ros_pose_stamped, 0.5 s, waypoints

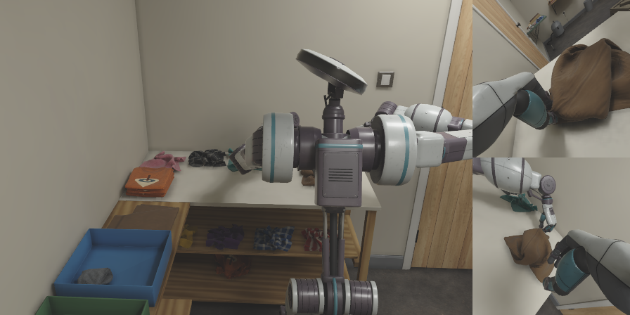R 630 -222 1005, 1 0 -100, 90 44 1, 35, tips 22 30 153, 30 85 155, 6 86 155. L 879 -15 848, 9 1 -100, -9 100 0, 0, tips 21 -45 154, 31 -64 155, 6 -60 153. Base. Camera -1295 239 1815, 91 6 -41, 6 -100 0
right_pose: {position: {x: 0.6298, y: -0.2220, z: 1.0049}, orientation: {x: 0.529, y: 0.849, z: 0.003, w: 0.003}}
right_gripper: {position: 0.0351}
right_thumb: {thumb_x: 0.0215, thumb_y: 0.0301, thumb_z: 0.1530}
right_index: {index_x: 0.0298, index_y: 0.0854, index_z: 0.1547}
right_middle: {middle_x: 0.0061, middle_y: 0.0857, middle_z: 0.1548}
left_pose: {position: {x: 0.8785, y: -0.0153, z: 0.8476}, orientation: {x: -0.047, y: 0.998, z: 0.002, w: 0.047}}
left_gripper: {position: 0.0000}
left_thumb: {thumb_x: 0.0212, thumb_y: -0.0449, thumb_z: 0.1542}
left_index: {index_x: 0.0312, index_y: -0.0640, index_z: 0.1554}
left_middle: {middle_x: 0.0060, middle_y: -0.0597, middle_z: 0.1532}
base: {forward: 0.0000, left: 0.0000, turn_left: 0.000}

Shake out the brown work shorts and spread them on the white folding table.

right_pose: {position: {x: 0.6291, y: -0.2219, z: 1.0048}, orientation: {x: 0.529, y: 0.849, z: 0.003, w: 0.003}}
right_gripper: {position: 0.0350}
right_thumb: {thumb_x: 0.0215, thumb_y: 0.0298, thumb_z: 0.1533}
right_index: {index_x: 0.0298, index_y: 0.0853, index_z: 0.1547}
right_middle: {middle_x: 0.0061, middle_y: 0.0856, middle_z: 0.1548}
left_pose: {position: {x: 0.8765, y: -0.0154, z: 0.8476}, orientation: {x: -0.047, y: 0.998, z: 0.002, w: 0.047}}
left_thumb: {thumb_x: 0.0258, thumb_y: -0.0816, thumb_z: 0.1382}
left_index: {index_x: 0.0278, index_y: -0.0382, index_z: 0.1437}
left_middle: {middle_x: 0.0069, middle_y: -0.0520, middle_z: 0.1489}
base: {forward: 0.0000, left: 0.0001, turn_left: 0.000}
